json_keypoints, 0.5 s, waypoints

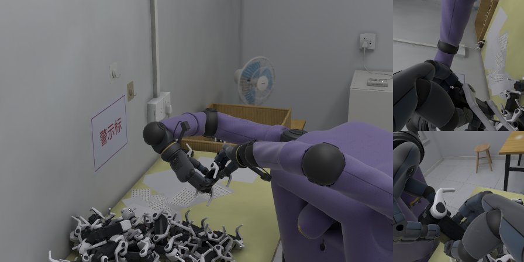R 397 -281 1015, -79 18 -58, 42 86 -30, 24, tips 16 17 105, 26 57 106, 7 57 106. L 373 -267 1042, 45 -52 -72, 45 83 -32, 23, tips 17 -19 105, 26 -58 106, 7 -58 106. Camera 1238 1220 1778, -44 -83 -34, -88 48 -1
{"right": {"points": [491.9, -302.9, 1084.8, 387.5, -299.5, 1021.8, 405.9, -262.0, 1008.5], "thumb": [16.3, 17.2, 105.4], "index": [26.3, 56.6, 105.5], "middle": [7.2, 56.7, 105.5]}, "left": {"points": [318.5, -203.8, 1128.9, 382.7, -248.6, 1035.3, 363.2, -284.6, 1049.2], "thumb": [16.8, -19.2, 105.4], "index": [26.3, -58.0, 106.1], "middle": [7.2, -58.1, 106.1]}}

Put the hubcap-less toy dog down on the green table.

{"right": {"points": [492.1, -302.1, 1084.6, 390.8, -292.4, 1019.4, 403.0, -267.5, 1010.5], "thumb": [19.2, 42.3, 98.2], "index": [26.3, 44.4, 100.9], "middle": [7.2, 51.4, 104.0]}, "left": {"points": [318.0, -203.3, 1128.4, 383.0, -246.6, 1034.2, 361.5, -286.2, 1049.7], "thumb": [16.7, -15.6, 105.4], "index": [26.3, -61.4, 106.3], "middle": [7.2, -61.4, 106.3]}}
